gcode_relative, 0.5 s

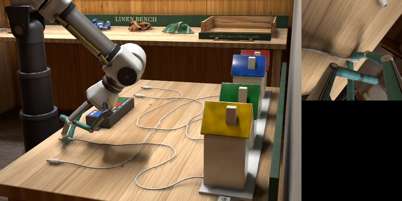R 304 -386 10, -64 -1 -77, -77 -1 64, 37, tips 0 53 154, 10 2 197, -10 2 197. Base. Camera 773 -1352 446, -22 93 -30, 97 22 -3

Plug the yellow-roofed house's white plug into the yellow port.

G91 G1 X-0.5 Y0.2 Z20.0 A0.0 B0.0 C0.0 S33.1
